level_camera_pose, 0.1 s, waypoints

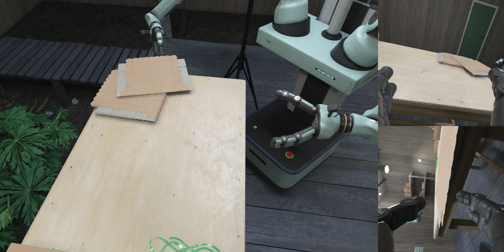R -146 746 1195, 19 9 -98, -8 99 7, 60, tips 0 -36 177, 15 35 178, -15 58 178. L 293 633 612, -97 9 22, 19 -28 94, 152, tips 0 92 177, 15 -91 178, -15 -91 178. Camera 1523, 0 74 67, 100 0 0
R464687549519509402492599507060t500500500i500500500m500500500 L573658403403509522519472594152t500500500i500500500m500500500

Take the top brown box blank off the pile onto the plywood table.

R465690549517505402500600505053m500486500
